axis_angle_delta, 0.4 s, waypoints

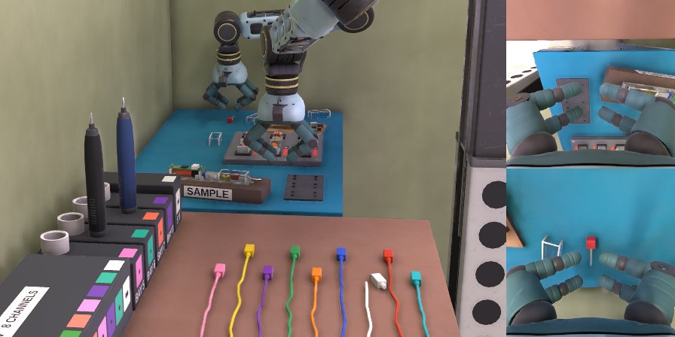R 461 -396 28, -2 -21 -98, 100 -9 0, 20, tips 19 -18 109, 19 18 109, -19 18 109, -19 -18 109. L 302 206 74, 0 0 -100, 100 -3 0, 20, tips 18 18 109, 19 -19 109, -19 -18 109, -19 18 109. Base. Camera 223 1682 526, 8 -95 -30, -100 -9 0

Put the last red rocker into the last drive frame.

right position: 0.3 -0.1 -2.8; gripper: 2.0; thumb: 0.0 0.0 0.0; index: 0.0 0.0 0.0; middle: 0.0 0.0 0.0; ring: 0.0 0.0 0.0
left position: 0.0 0.0 0.0; gripper: 2.0; thumb: 0.0 0.1 0.0; index: 0.0 0.0 0.0; middle: 0.0 0.0 0.0; ring: 0.0 0.0 0.0
base: 0.0 0.0 0.0
